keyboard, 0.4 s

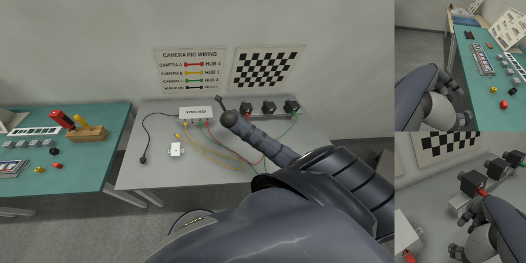R 157 556 512, -27 86 44, 84 -1 54, 19, tips 14 23 124, 15 71 125, 6 43 74, -10 40 66, -21 39 60. L -636 439 24, -16 68 71, 98 0 21, 16, tips 15 -25 124, 15 -69 126, 6 -43 74, -10 -41 66, -21 -39 60. Base. Head -27 53. Camera 693, 0 80 60, 100 0 0

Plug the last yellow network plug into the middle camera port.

R> a90 f14 s16 q8 x1 L> x1
